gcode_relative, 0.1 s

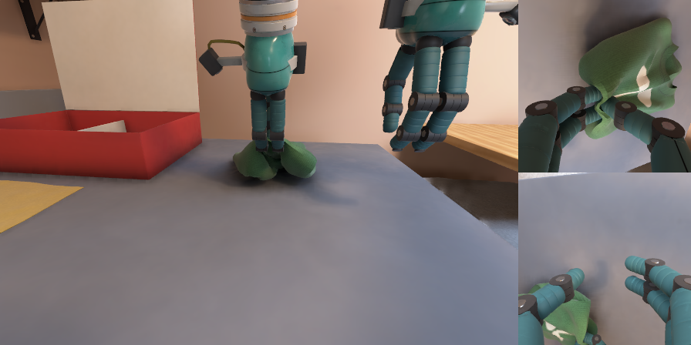R 481 -116 913, 13 0 -99, -99 0 -13, 41, tips 0 -30 146, 12 29 147, -12 29 147. L 532 41 881, 37 -1 -93, 93 0 37, 0, tips 0 5 142, 12 -8 145, -12 -8 145. Base. Head 8 22. Camera 190 13 965, 92 13 -37, 14 -99 0

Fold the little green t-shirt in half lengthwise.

T1 G91 G1 X-1.0 Y1.5 Z-1.3 A0.0 B-0.2 C0.0 S41.5
T2 G91 G1 X-5.6 Y0.1 Z-6.1 A0.2 B0.1 C0.0 S0.0
